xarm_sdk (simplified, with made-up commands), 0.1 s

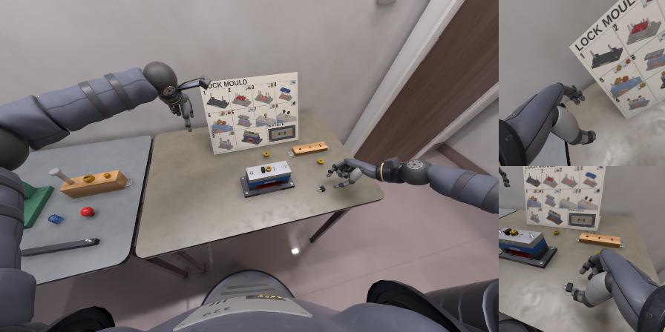R 457 -344 51, -9 61 -78, 99 14 0, 20, tips 15 22 124, 15 71 125, 7 44 74, -10 40 66, -21 39 60. L 661 178 194, 1 0 -100, -99 -17 -1, 67, tips 15 -6 124, 24 -88 125, 7 -88 125, -10 -40 66, -22 -39 60. Camera 126 -6 564, 63 -5 -77, -7 -100 0
right.set_servo_cartesian([456.6, -344.4, 51.1, 180.0, -38.3, 98.1])
right.set_gripper_position(177)
right.move_thumb(14.7, 22.5, 124.2)
right.move_index(15.2, 71.2, 125.1)
right.move_middle(6.7, 43.7, 74.0)
right.move_ring(-9.6, 40.3, 66.0)
right.move_little(-21.3, 39.0, 59.7)
left.set_servo_cartesian([660.7, 178.4, 193.6, -179.7, 0.0, -80.5])
left.set_gripper_position(593)
left.move_thumb(15.0, -5.7, 124.5)
left.move_index(24.1, -87.7, 125.4)
left.move_middle(6.6, -87.7, 125.4)
left.move_ring(-9.9, -40.1, 65.9)
left.move_little(-21.6, -38.6, 59.7)

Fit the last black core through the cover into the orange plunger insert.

right.set_servo_cartesian([452.7, -346.9, 49.7, 180.1, -38.9, 98.1])
right.move_thumb(15.1, 22.6, 124.2)
right.move_index(15.1, 71.2, 125.0)
right.move_middle(6.6, 43.7, 73.4)
right.move_ring(-9.6, 40.3, 66.1)
right.move_little(-21.1, 39.0, 59.8)
left.set_servo_cartesian([660.7, 178.9, 193.4, -179.7, 0.0, -80.5])
left.move_thumb(15.0, -5.9, 124.5)
left.move_index(24.1, -87.5, 125.5)
left.move_middle(6.6, -87.5, 125.4)
left.move_ring(-9.9, -40.1, 65.8)
left.move_little(-21.3, -38.6, 59.7)
